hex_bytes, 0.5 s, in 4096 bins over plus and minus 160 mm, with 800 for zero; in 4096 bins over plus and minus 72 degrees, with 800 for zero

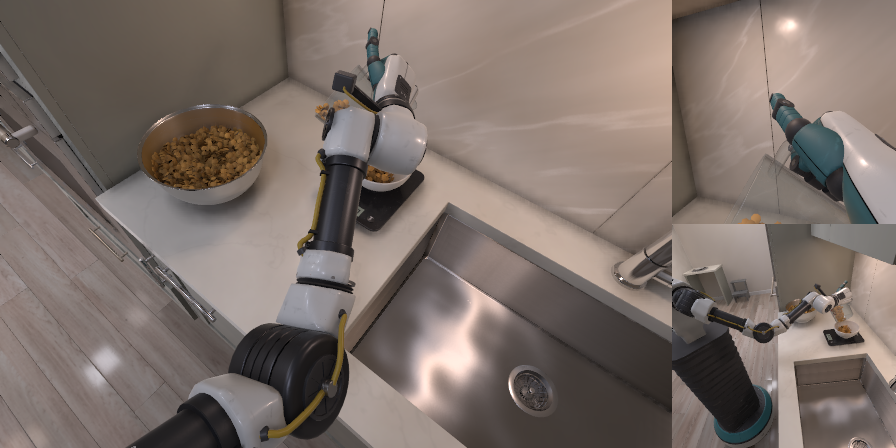R 66 369 586, -38 54 75, 57 -50 65, 0, tips 66 95 79, 23 45 60, 5 46 58, -12 43 53, -29 46 54. Camera 1550, 3 81 58, 100 -4 0

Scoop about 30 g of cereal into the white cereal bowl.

30496B55D7397958C3FFF800800800800800800800800800800800800800800800
